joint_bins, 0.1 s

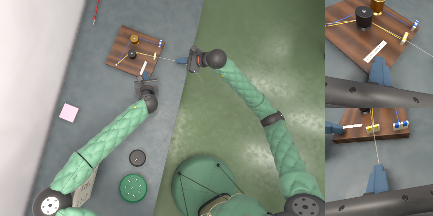R joints 28 30 -16 106 -122 73 -20, 849 -216 25, 52 58 -62, 74 -67 0, 0. L joints 97 27 -116 104 32 -46 -93, 875 -41 35, 72 -32 -62, -40 -92 0, 0. Torso joints 624. Camera 607 18 1097, 8 -4 -100, -52 -85 -1

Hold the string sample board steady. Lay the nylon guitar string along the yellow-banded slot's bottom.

128 128 128 128 127 128 129 93 128 128 128 128 128 128 128 0 128
